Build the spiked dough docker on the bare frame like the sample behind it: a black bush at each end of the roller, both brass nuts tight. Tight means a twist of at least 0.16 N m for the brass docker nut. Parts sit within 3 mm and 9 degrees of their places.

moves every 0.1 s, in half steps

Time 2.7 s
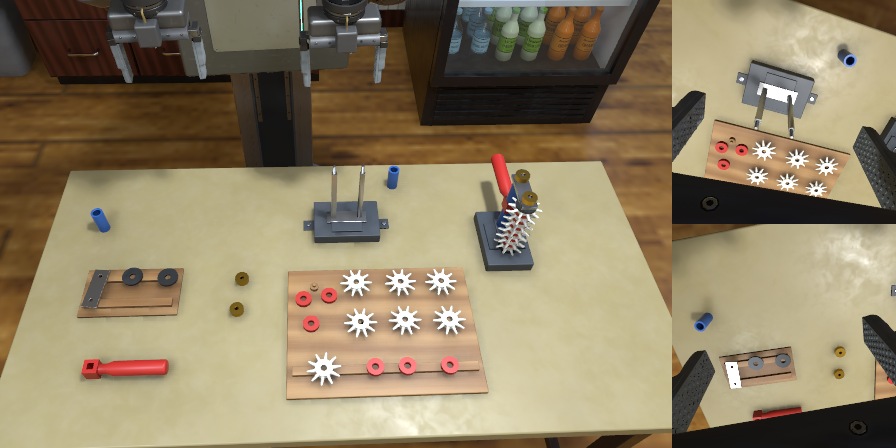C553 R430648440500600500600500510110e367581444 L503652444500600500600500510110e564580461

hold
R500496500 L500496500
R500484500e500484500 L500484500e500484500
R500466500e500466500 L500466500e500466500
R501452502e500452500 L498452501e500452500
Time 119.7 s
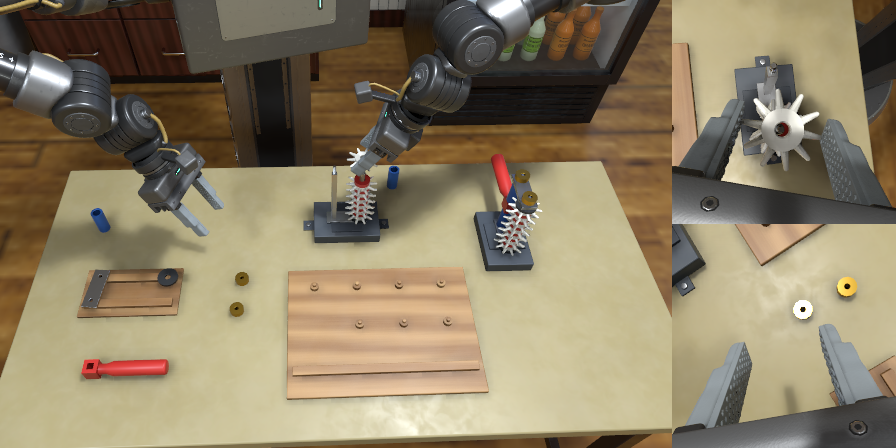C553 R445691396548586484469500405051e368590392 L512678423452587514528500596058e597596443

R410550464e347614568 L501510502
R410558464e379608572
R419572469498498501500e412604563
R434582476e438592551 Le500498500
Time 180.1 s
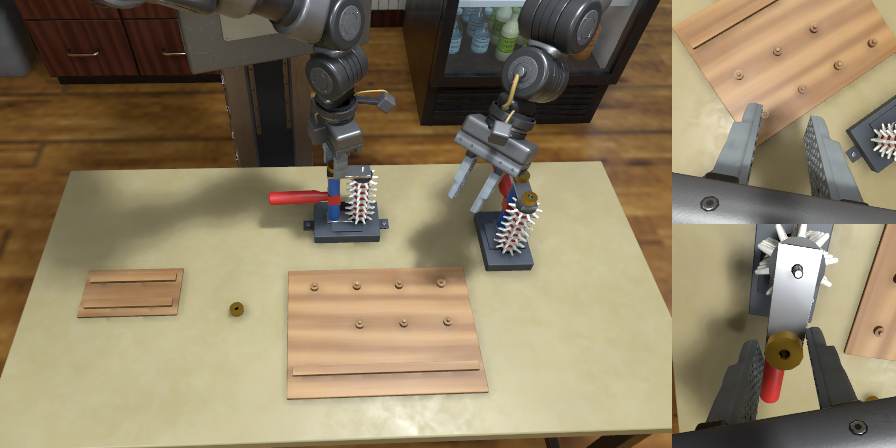C553 R500684423500600500550500413033e455577401 L552670390465586463427500569032e613595463

R499500498500390500500
R500500500500390500500
R498500501502390499500
R500500500502396499500e503480515
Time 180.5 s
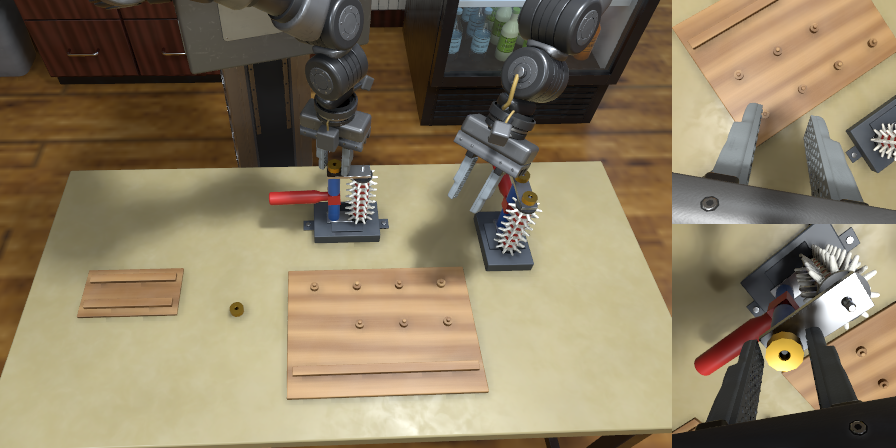C553 R500684422500600500596500472033e456574403 L552670390465586463427500569032e613595463

R499498498500432500500
R500498500500472500500
hold
R500500500500500500500
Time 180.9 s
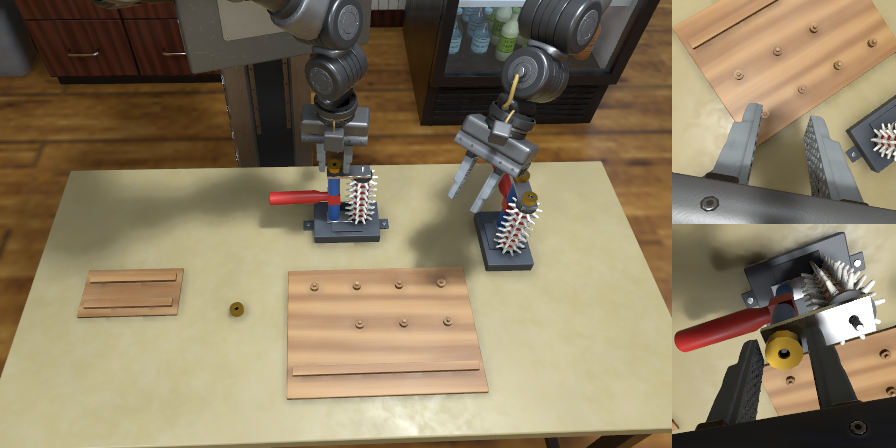C553 R500684422500600500600500493033e457572405 L552670390465586463427500569032e613595463

hold
R498500501500524500467
R498500501500566500500
R500500500500598500500
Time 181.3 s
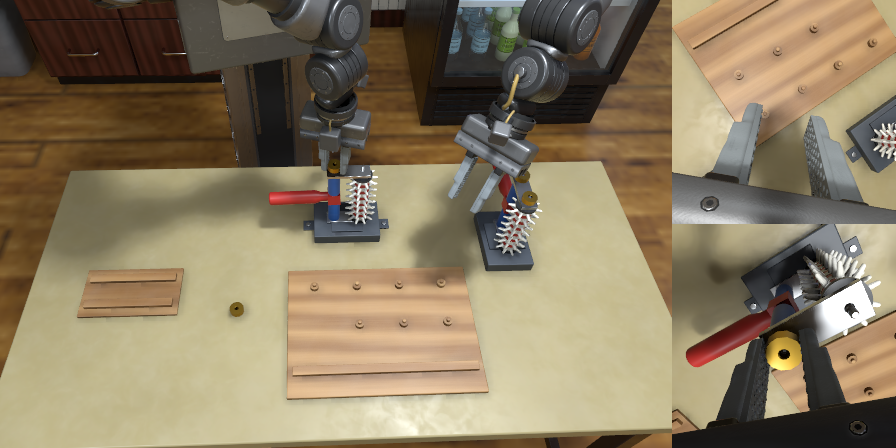C553 R500684422500600500594500465023e456573404 L552670390465586463427500569032e613595463

R500500500500610500500
R500500500500610500500
R500500500500612500500
R500500500500610500500e497516490
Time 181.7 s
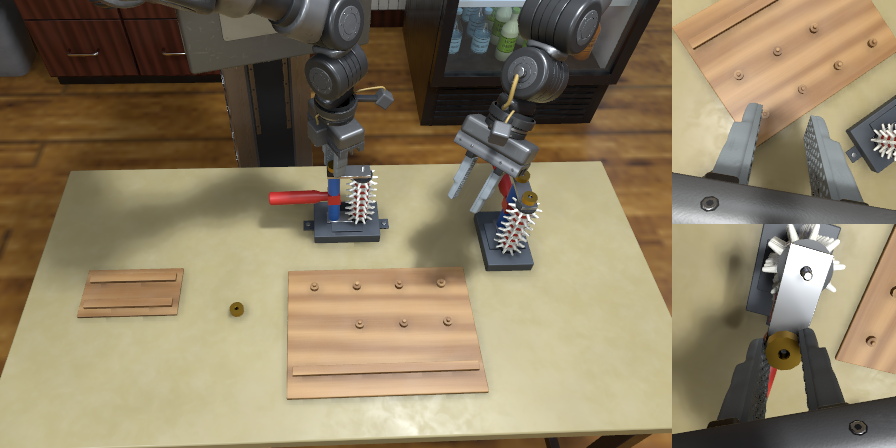C553 R500684422500600500542500409023e455577401 L551670390465586463427500569032e613595463

R500500500500610500500
R500500500500612500500
R500500500500612500500e495512489
R500502500500612500500
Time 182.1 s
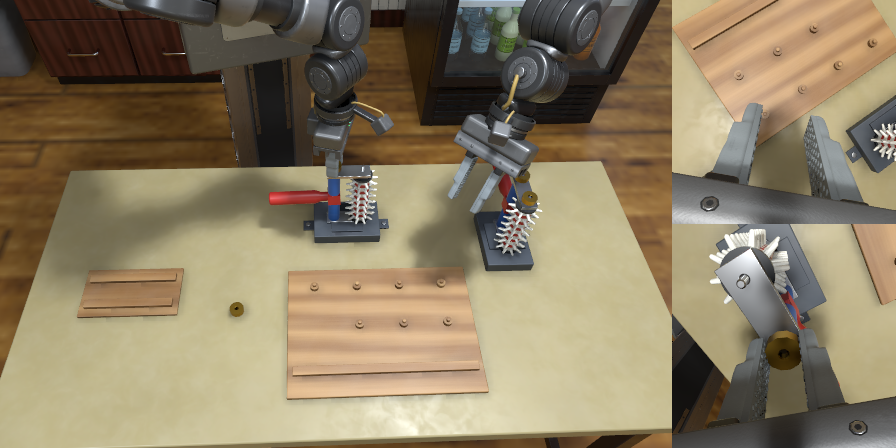C553 R500684422500600500467500406023e454580399 L551670390465586463427500569032e613595463

R500502500500610500500
R500502500500610500500
R500502500500612500500e499516491
R500502500500612500500
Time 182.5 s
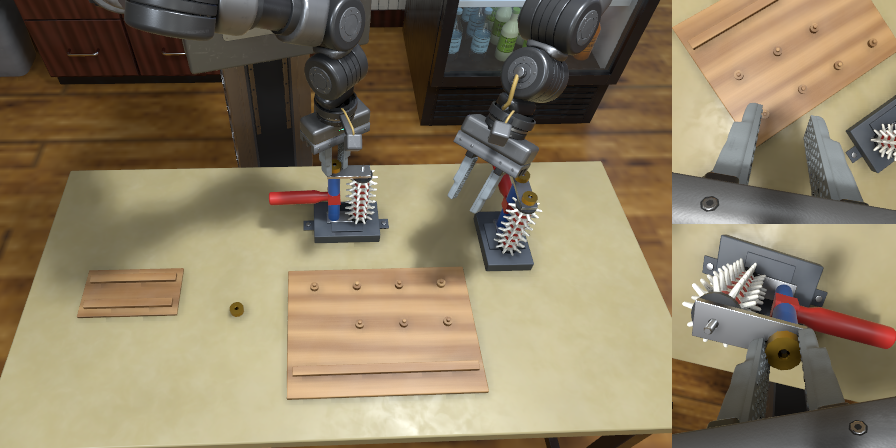C553 R500684422500600500410500457023e454583397 L551670390465586463427500569032e613595463

R500502500500612500500
R500502500500610500500e497514492
R500502500500610500500
R500502500500612500500
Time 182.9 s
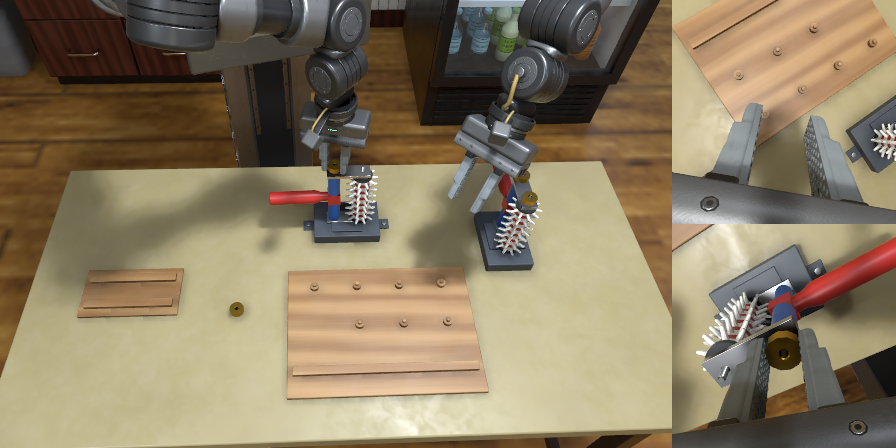C553 R500684422500600500405500532023e453586395 L551670390465586463427500569032e613595463

R500502500500612500500
R498502501500610500500e496512491
R498502501500612500500
R498502501500612500500
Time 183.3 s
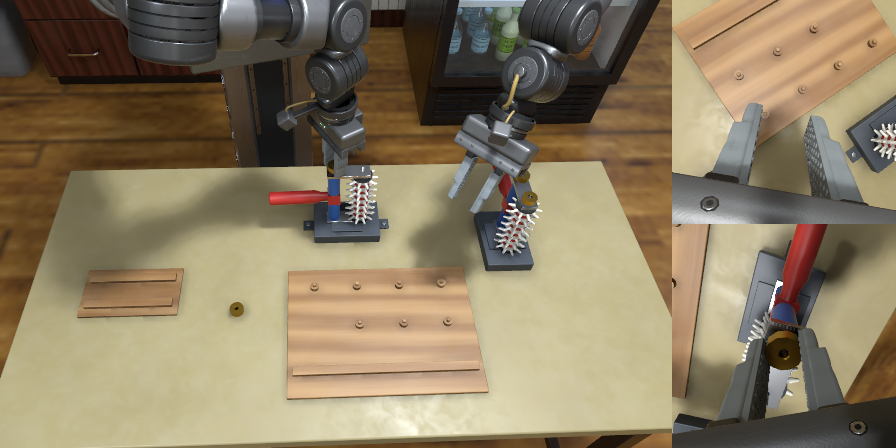C553 R500684422500600500455500589023e453589394 L552670390465586463427500569032e613595463

R498502501500612500500
R498502501500612500500
R498502501500610500500e498514494
R498502501500588500500
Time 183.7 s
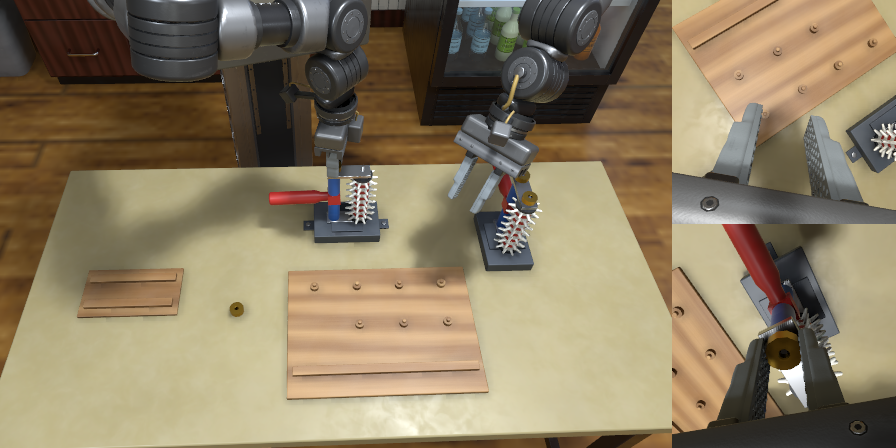C553 R500684422500600500529500596023e452593392 L552670390465586463427500569032e613595463

R498502501500546500500
R498502501500514500500
hold
hold
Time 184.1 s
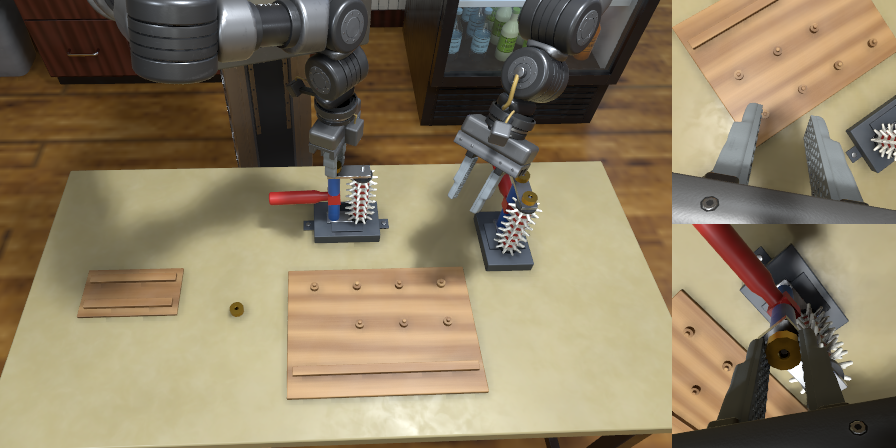C553 R500684422500600500541500591023e452594392 L552670390465586463427500569032e613595463

R498502501500492500515
R498500501500476500510
R498500501500440500500
R500500500500404500500e501484504
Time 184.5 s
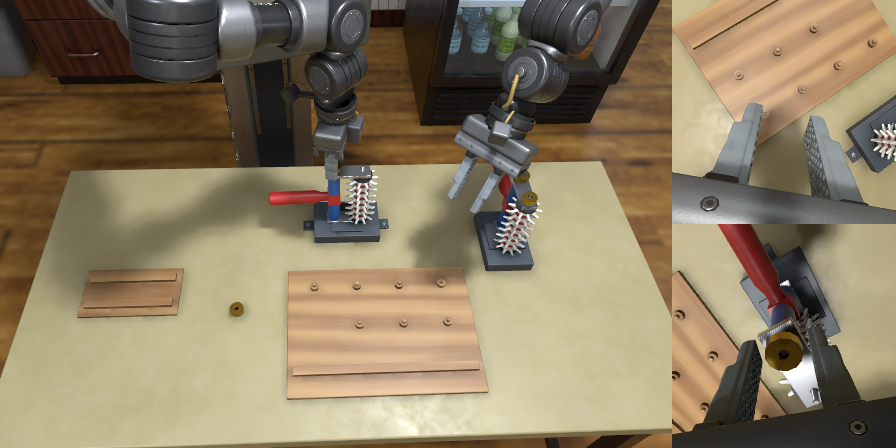C553 R500685422500600500515500599033e452593392 L551670390465586463427500569032e613595463

R500500500500384500500
R500500500500382500500
R498500501500380500500e501482509
R500500500500380500500
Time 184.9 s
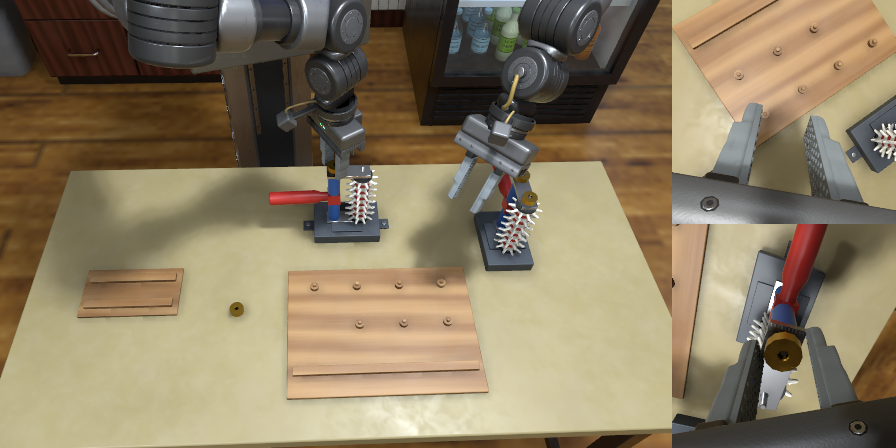C553 R500685422500600500437500578033e453590393 L551670390465586463427500569032e613595463

R500498500500380500500
R500500500500380500500e504482509
R500500500500382500500
R500500500500382500500
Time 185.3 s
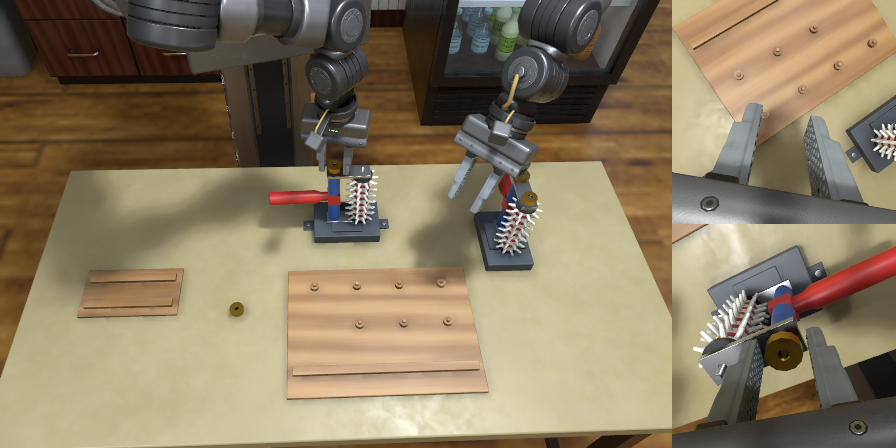C553 R500685422500600500400500506033e454586395 L551670390465586463427500569032e613595463

R500500500502380499500
R499498498500380500500e500478510
R499498498500380500500
R498500501500382500500
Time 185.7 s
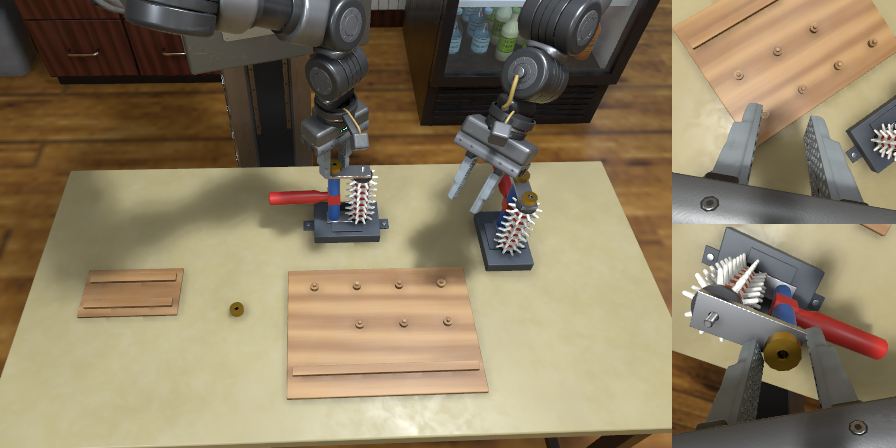C553 R500684422500600500429500430033e454583397 L551670390465586463427500569032e613595463

R501500502502382499500e503482510
R500500500502382499500
R500500500499380498500
R498500501499380498500
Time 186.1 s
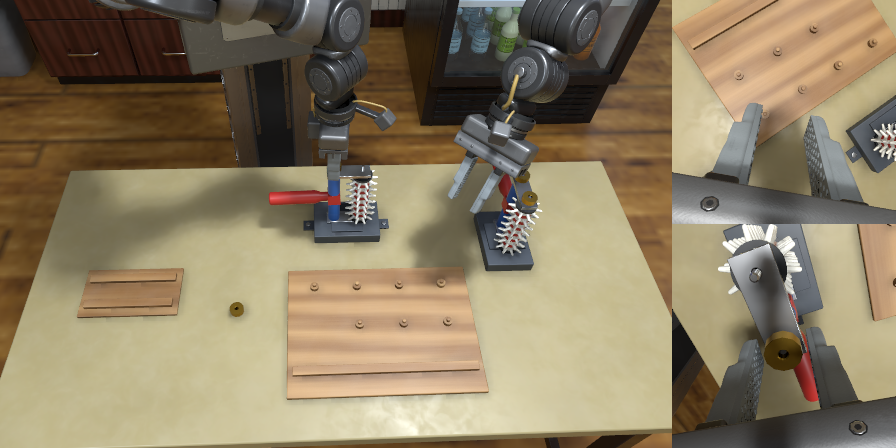C553 R500685422500600500504500400033e455579399 L551670390465586463427500569032e613595463

R500500500500380500500e505480514
R499498498500382500500
R500500500500380500500
R498500501500380500500
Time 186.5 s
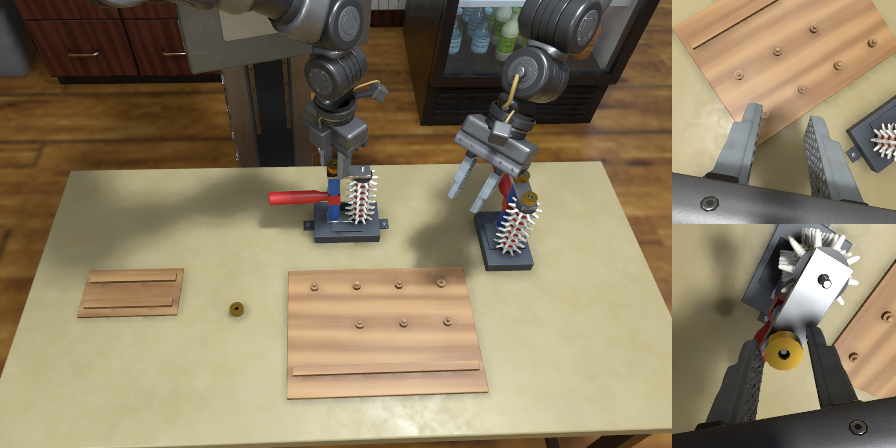C553 R500685422500600500577500436033e456576402 L551670390465586463427500569032e613595463

R500500500500380500500e507482517
R500498500500388500500
R500500500500426500500
hold
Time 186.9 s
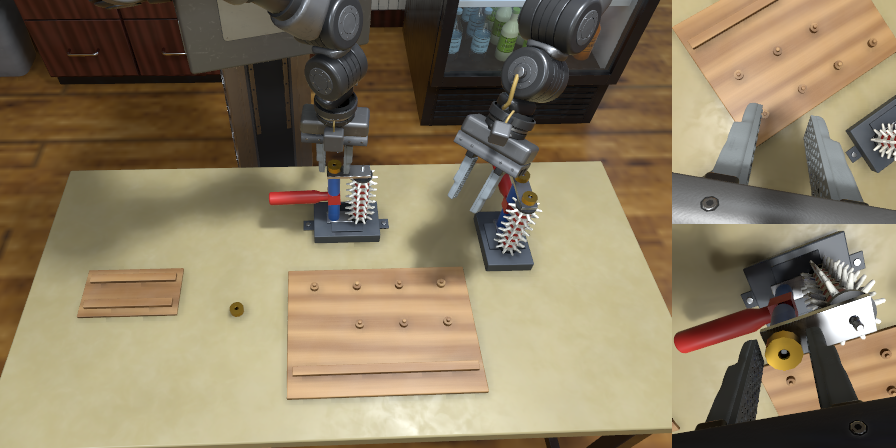C553 R500685422500600500600500494033e457573405 L552670390465586463427500569032e613595463

hold
hold
R500498500500544500467
R500498500500586500500
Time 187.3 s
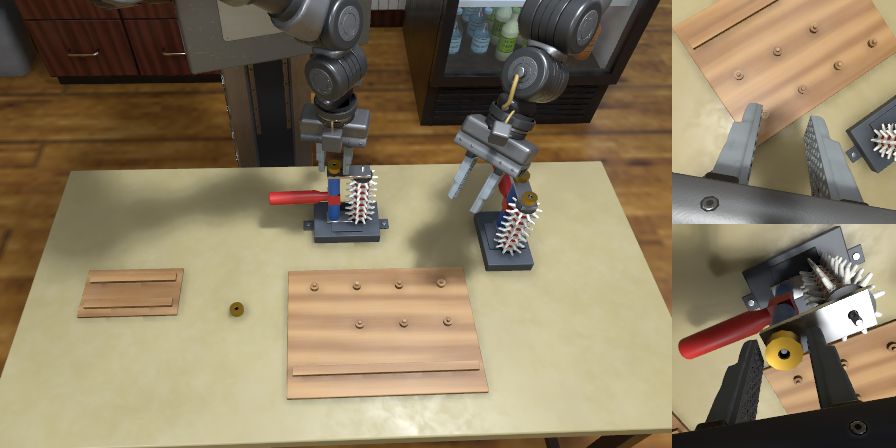C553 R500685422500600500597500475027e457573404 L552670390465586463427500569032e613595463

R500500500500610500500e496514488
R500500500500612500500
R498500501500610500500
R500500500500612500500
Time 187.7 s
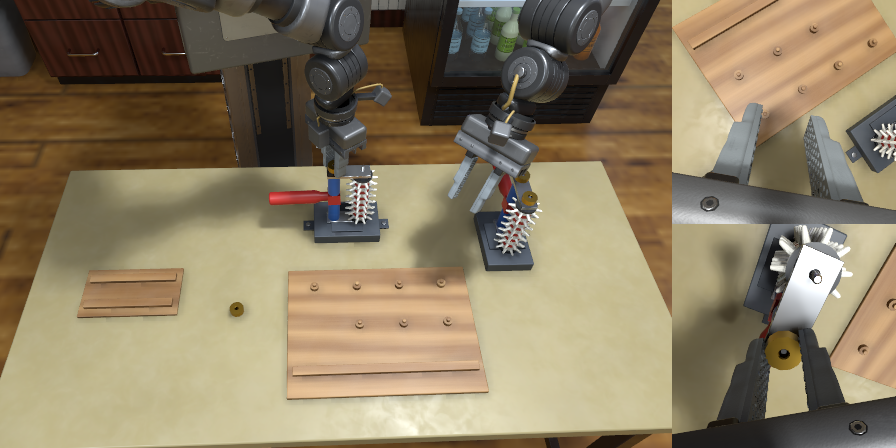C553 R500685422500600500552500415023e455577401 L552670390465586463427500569032e613595463

R500502500500612500500e497514490
R500502500500612500500
R500502500500612500500
R500502500500612500500
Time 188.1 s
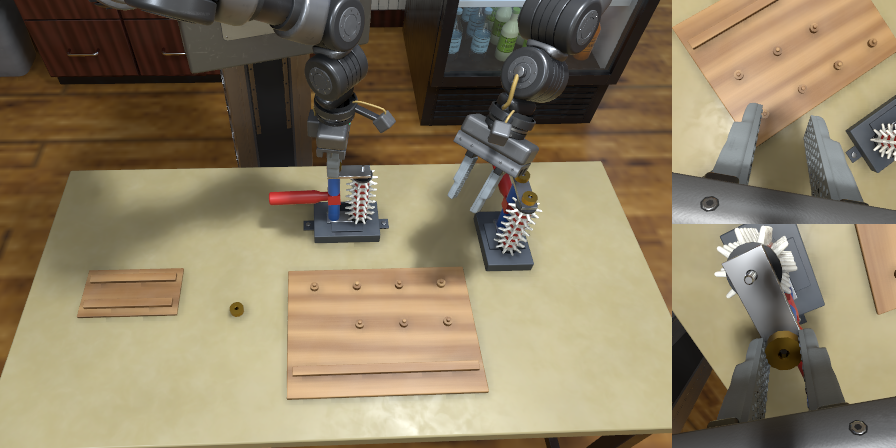C553 R500685422500600500476500403023e455580399 L552670390465586463427500569032e613595463

R500502500500610500500e496514491
R500502500500610500500
R500502500500612500500
R500502500500612500500
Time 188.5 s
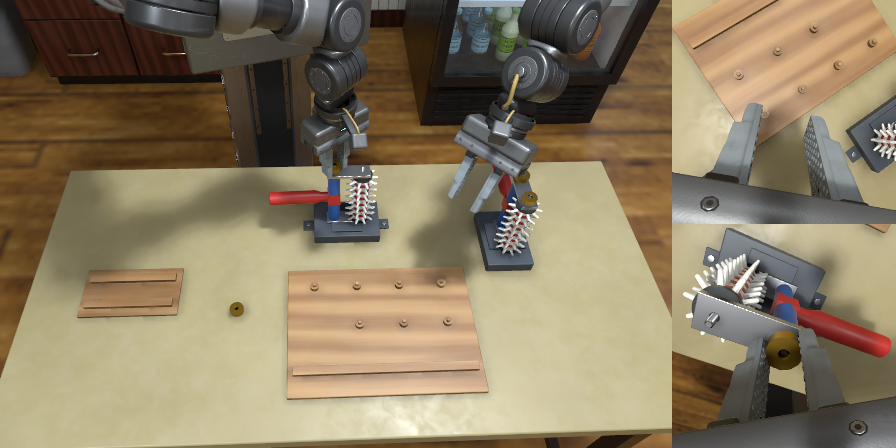C553 R500685422500600500415500447023e454583397 L552670390465586463427500569032e613595463

R500502500500610500500e499514491
R499502498500612500500
R499502498500612500500
R499502498500612500500
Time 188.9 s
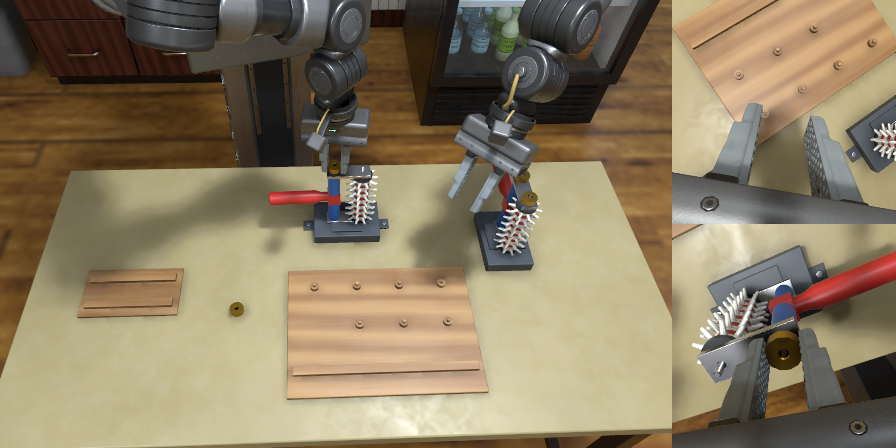C553 R500685422500600500402500522023e453586395 L552670390465586463427500569032e613595463

R499502498500612500500e498514494
R499502498500612500500
R499502498500612500500
R497502500500612500500
